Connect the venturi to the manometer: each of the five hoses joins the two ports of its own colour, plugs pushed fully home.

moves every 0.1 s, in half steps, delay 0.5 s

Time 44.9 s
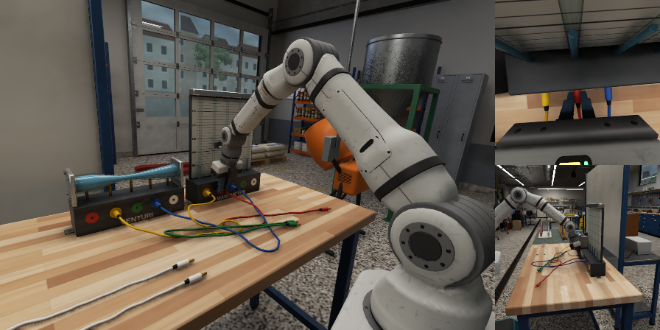C514 R477587472484596525575495567012e529480393

hold
hold
R500500500
hold
hold
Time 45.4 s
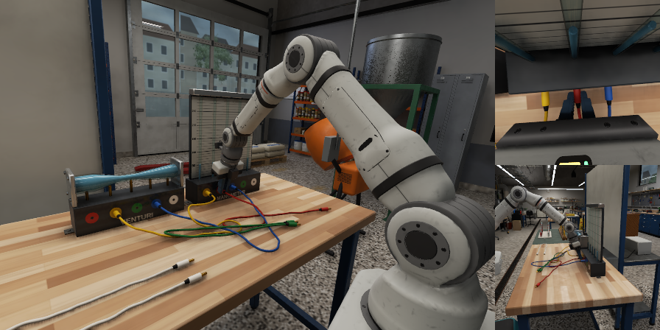C514 R477587472482595527574495567012e530478392

hold
R517468488500502500512
R537438478499506502500
R551430476498520503500
R556450480495538506500
R562466485494550508500
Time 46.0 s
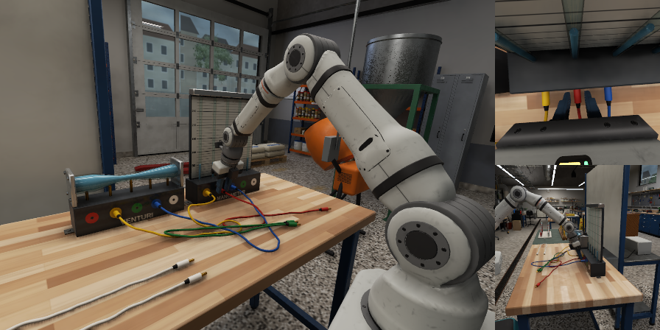C514 R477586472481594528574495567026e531478392

R575468485495556509500
R588472485495558509500
R595480488497560508500
R600488489498560506500
R604492490499558504500
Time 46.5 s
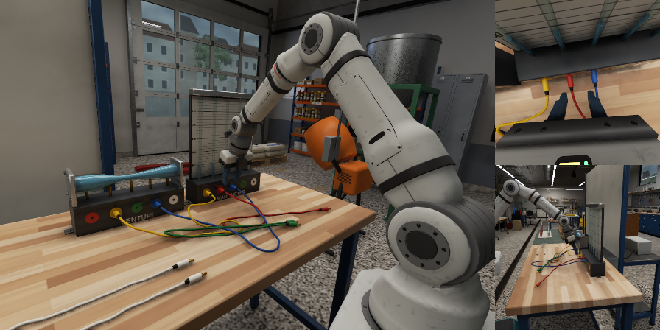C514 R486575468483594528583498556038e537469385

R607498489499558504500
R610504492500560503500
R609510494500560500500
R609514493498560499500
R605518495498560499500
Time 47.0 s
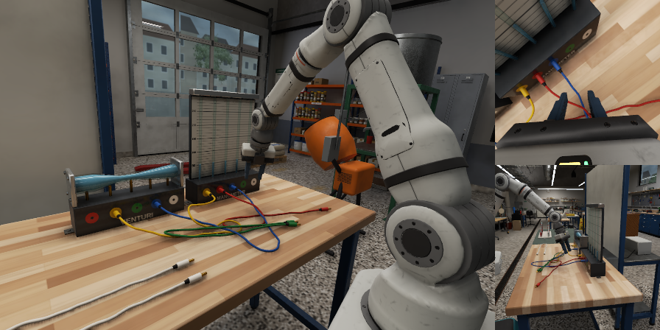C514 R508569464491594532599506509038e547460377

R602522496500560497500
R596528496498560496500
R590532499496558495500
R580534501495556494500
R568532500495552494500
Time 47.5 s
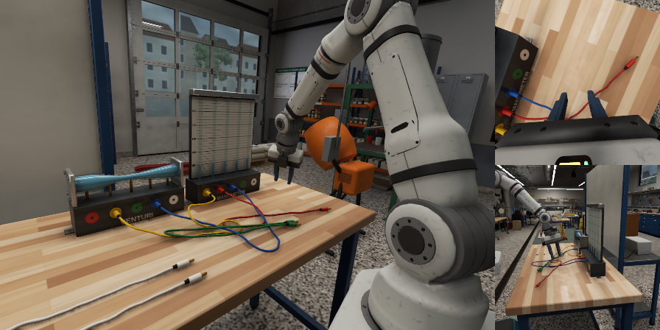C514 R535571462507594532591508458038e556457375

R551528499495544496500
R537524501495534496500
R530524503497520498500
R526528505498510499500
R518518504500504500500
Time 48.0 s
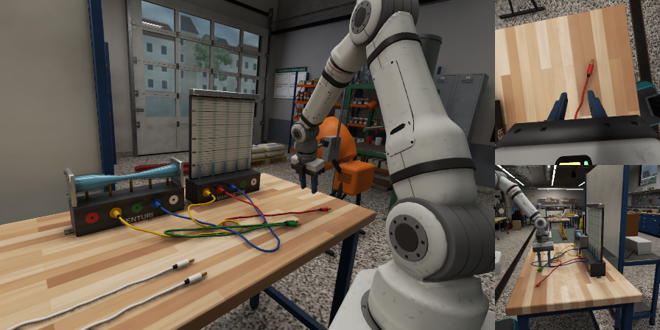C514 R559578462524594522559504419038e560460381

hold
hold
hold
hold
R509526505500504500500
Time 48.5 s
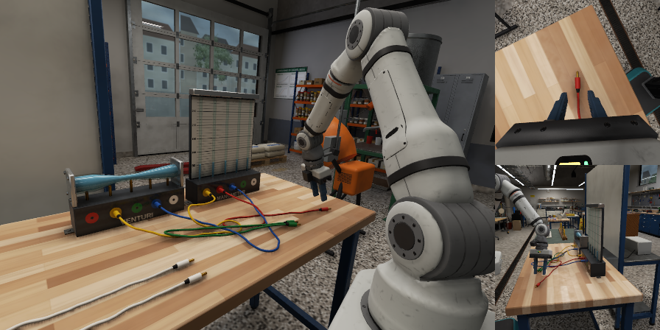C514 R569585463531594512536500407038e562465389

R518550506500508500500
R519558508
R515542507500502500484
R509526502
R507516501
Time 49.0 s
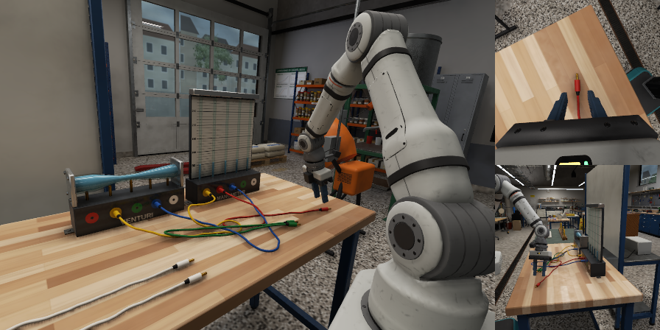C514 R570586463531594512535500406038e562465390

R503508500
hold
hold
R502504501501500498477
hold
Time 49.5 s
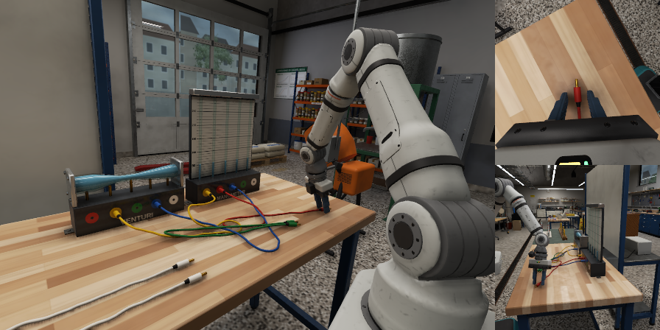C514 R574597464532594510532500405032e563471397

R500504503
hold
hold
hold
R487470497502494501500
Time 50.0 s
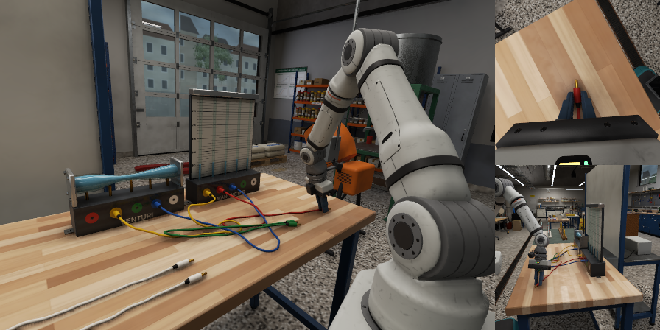C514 R574597464532594510531500405013e563472397

R472438491503486502500
R444418477508468503500
R420426463511454506500
R399438457509450507500
R388448451507452508500
R384458448505456506500
R381466445504458508500
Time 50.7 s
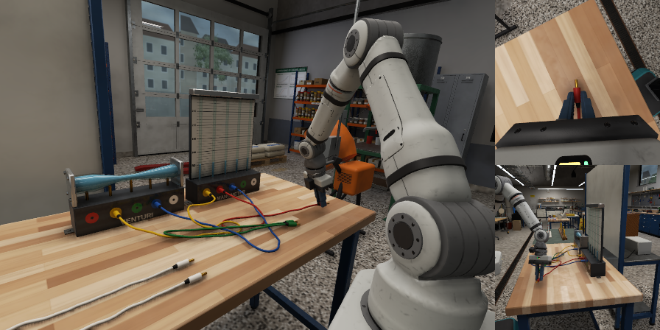C514 R571589463531594514538502407012e563468393

R379472444502462507500
R377476443502464507500
R376482444501464506500
R376484444499466507500
R377488443498468506500
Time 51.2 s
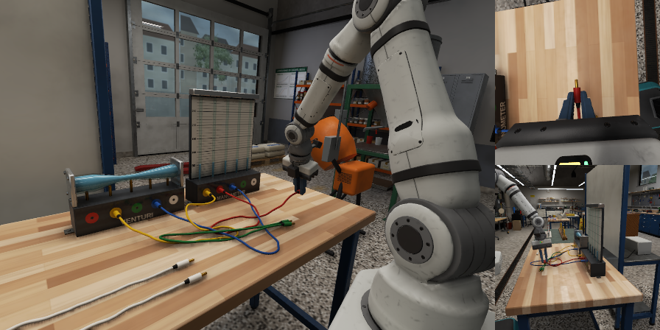C514 R544575451516594531572511431012e558455372

R376490441501468506500
R376492441499468504500
R376494444499468504500
R376498444499468504500
R375500443499468504500
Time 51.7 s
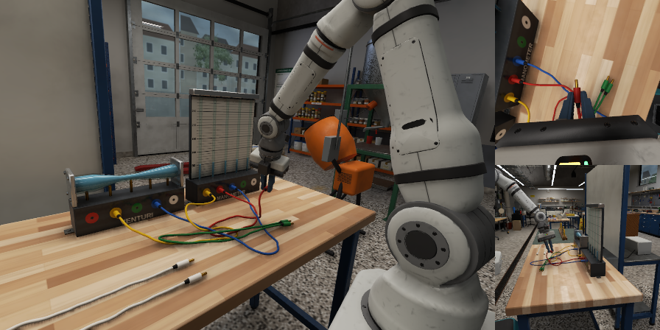C514 R513570437501594535589516457012e552451360

R375502443498468503500
R376504444498468503500
R376508444499466502500
R375508446500466503500
R375512446500466503500
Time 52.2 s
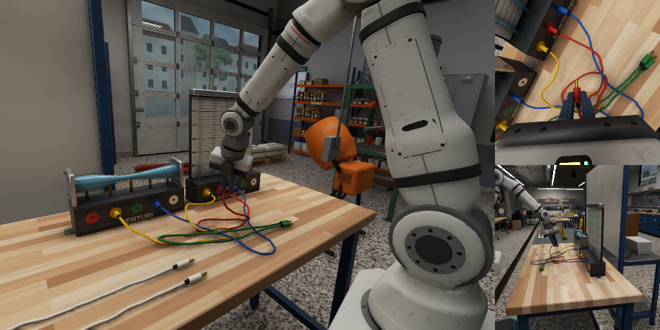C514 R482568422488593534597518483012e543452355

R377514447500464503500
R375520449500462500500
R376524451502460501500
R378532455502456501500
R384536460502454501500
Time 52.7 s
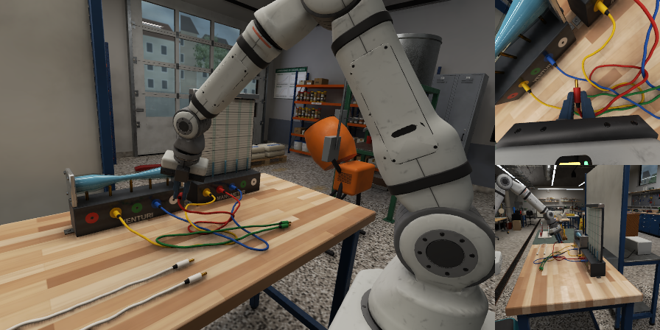C514 R450570408478593529597519512012e529457354

R402538472503456500500
R427538484504464501500
R450538496503476502500
R464538505502486501500
R478528506
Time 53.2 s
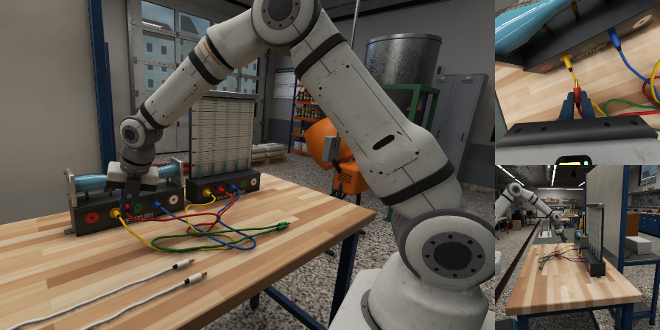C514 R419576395470593520587518545012e511469354

hold
hold
hold
hold
R489500511
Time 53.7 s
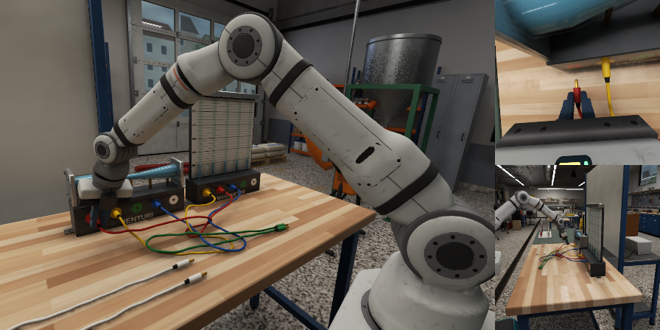C514 R404586393466593515574516565012e499481357

R478500521
R475502526
R479502524
R479498524
R478498526
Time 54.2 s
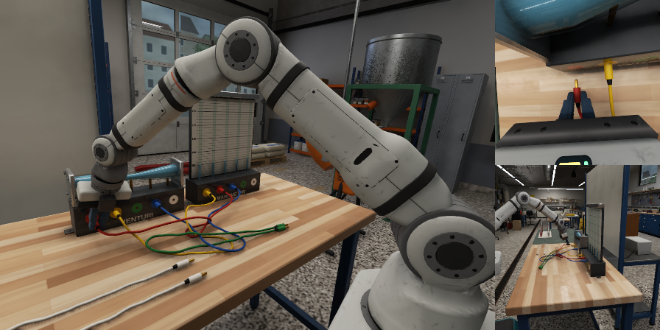C514 R403587393466593515574517565012e498483357

R472500529
R471500531
R471502531504500505500
R474502528
R489502511
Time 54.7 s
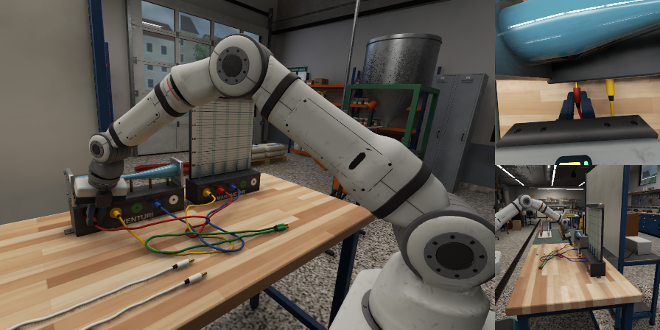C514 R398587398467593514574516565012e495488360

R498502499
R501500496
hold
hold
R500500497500500500514
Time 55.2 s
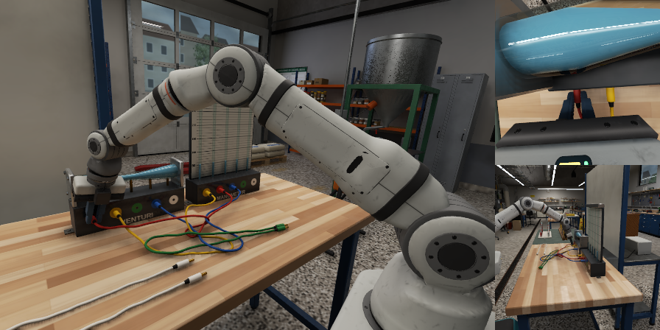C514 R397587400469594513574516566012e493492362

R498500499
hold
hold
hold
hold
R528468499499500502512
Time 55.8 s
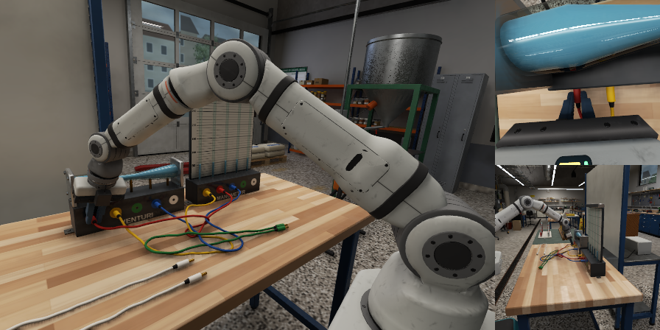C514 R397587400466593515574516566013e494490361

R557438499499504502500
R581428500496522502500
R590446504493540502500
R604464513490552503500
R621466521490558503500
R631472521494558501500
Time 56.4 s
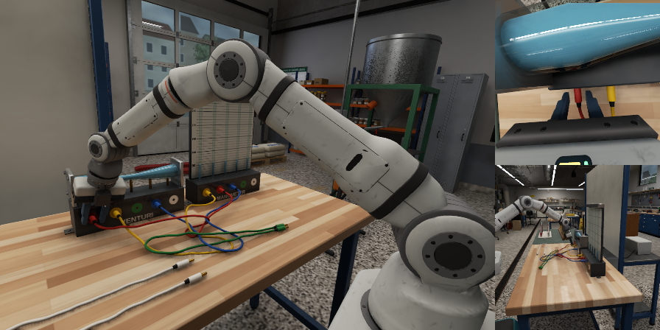C514 R398586400466593514574517566035e495488361

R631482524497556500500
R633490525498554499500
R634494526498554499500
R634498526500552497500
R635504529499552494500
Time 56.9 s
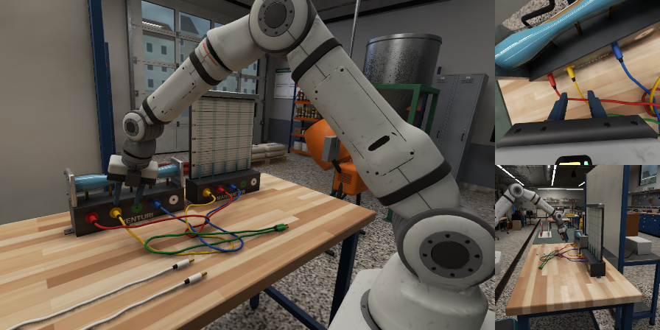C514 R423572402469593520590522536038e513468357

R636508530501552493500
R636512530501552493500
R635516529500554490500
R635520529499556489500
R632526529495558486500
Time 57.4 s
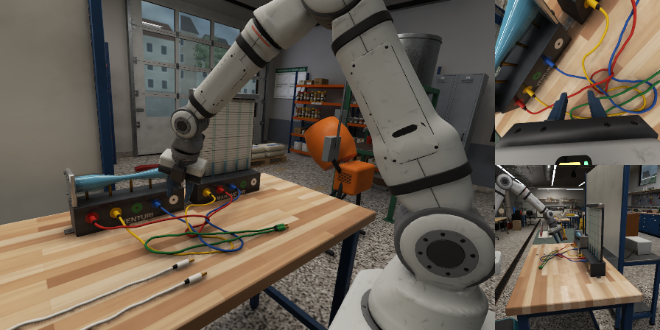C514 R456569409481593530597523491038e530457354

R629530527494560485500
R616536524491560485500
R598536521491556485500
R575532515489548489500
R553528511491538493500
